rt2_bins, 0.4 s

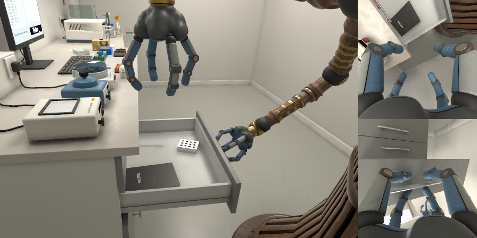R 446 -62 34, 35 91 -22, -60 40 69, 49, tips 0 -34 179, 35 0 179, 0 35 179, -37 1 179. L 471 341 454, 0 1 -100, -50 -86 -1, 109, tips 0 67 179, 62 0 179, 0 -62 179, -62 0 179. Camera 94 798 640, 51 -74 -45, -81 -58 3

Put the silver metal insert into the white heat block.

0 128 128 128 128 128 128 190 128 128 128 128 128 128 128 128 128 128 128 128 150 64 92 128 128 105 118 128 127 129 135 128 130 128 120 130 121 128 130
